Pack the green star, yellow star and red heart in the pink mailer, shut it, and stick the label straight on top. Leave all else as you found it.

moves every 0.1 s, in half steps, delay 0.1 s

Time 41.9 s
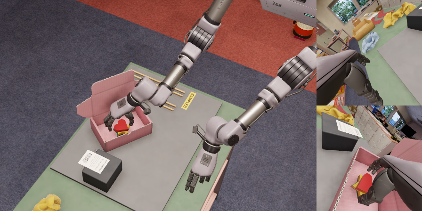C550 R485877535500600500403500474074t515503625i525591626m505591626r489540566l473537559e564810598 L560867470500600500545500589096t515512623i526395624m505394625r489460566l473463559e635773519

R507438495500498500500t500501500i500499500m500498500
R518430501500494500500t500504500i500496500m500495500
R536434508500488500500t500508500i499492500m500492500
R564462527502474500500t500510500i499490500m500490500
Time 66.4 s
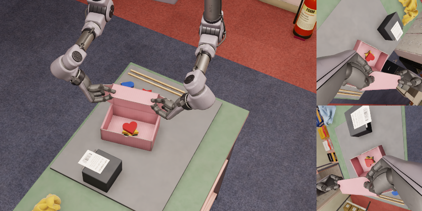C550 R477838545598513513492594467000t516538624i521553625m505549625r488543556l472540551e461798624 L518838535418513555507406533000t516461623i521446625m505450624r488457555l472460551e574797598

R500482502478500504500t499519493 L503484504479500506500
R501486504482500503500 L501486504480500504500
R501488504482500503500 L501488504482500503500
R499488506482500503500 L501488506485500505500
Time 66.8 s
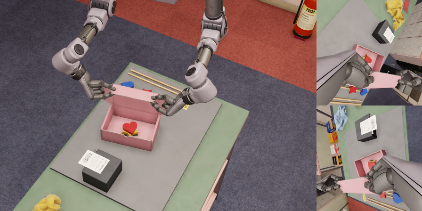C550 R477835545598518511489588453000t515539624i521552625m505550625r488543556l472540551e463796629 L518835535417518553510412547000t515461623i521447625m505450624r488457555l472460551e576795603

R501488506484500503500 L503488506485502505500
R501490504486500503500m500492496 L501490506486500503500
R500494502492500501500 L500494502490500502500
hold
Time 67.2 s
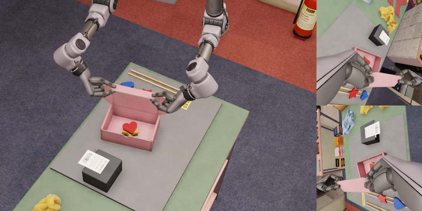C550 R477833546597522509487582444000t515539624i521552625m505551626r488543556l472540551e464795633 L518833536417522551513418556000t515461623i521448625m505449624r488457555l472460551e577793607

hold
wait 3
R502502500
hold
hold
